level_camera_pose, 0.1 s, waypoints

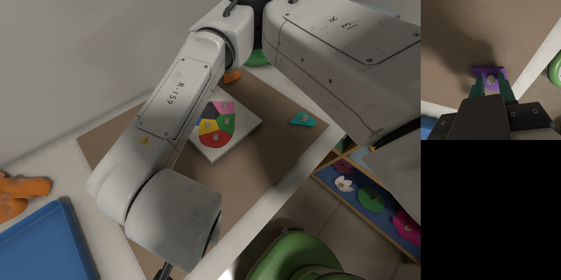R -30 403 15, 0 100 1, 97 0 -26, 32. Base. Head -40 60. Camera 436, 0 87 50, 100 0 0
R493601254500600501597500474032 B500500500 E500500

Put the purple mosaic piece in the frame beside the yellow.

R493601254500600501597500474000 E500499
